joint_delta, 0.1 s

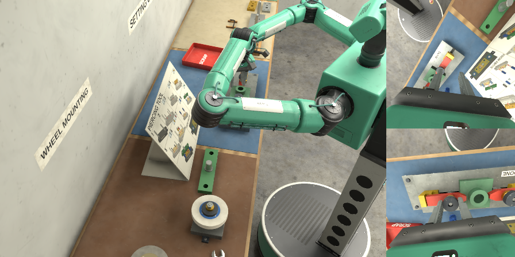R joints 94 17 -95 95 -87 86 43, 560 11 989, 0 0 -100, -57 82 0, 37. L joints 109 51 -91 123 -73 95 36, 459 205 1114, 0 -1 -100, 58 81 0, 40. Torso joints 639. Base. Camera -212 1231 2056, 47 -53 -71, -75 -67 0

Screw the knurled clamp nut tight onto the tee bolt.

R502499497498503498799463 B500500500
